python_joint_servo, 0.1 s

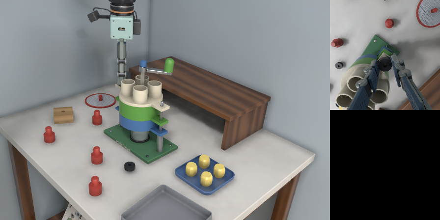R joints -13 36 -3 84 2 61 47, 578 104 186, 0 0 -100, 62 79 0, 28. Torso joints 329. Base. Camera -9 -680 607, 62 63 -48, 73 -68 6
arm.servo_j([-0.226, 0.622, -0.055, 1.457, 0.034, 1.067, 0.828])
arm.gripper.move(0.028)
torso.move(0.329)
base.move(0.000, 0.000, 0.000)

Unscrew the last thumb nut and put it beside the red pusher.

arm.servo_j([-0.147, 0.633, 0.059, 1.442, -0.038, 1.079, 0.369])
arm.gripper.move(0.015)
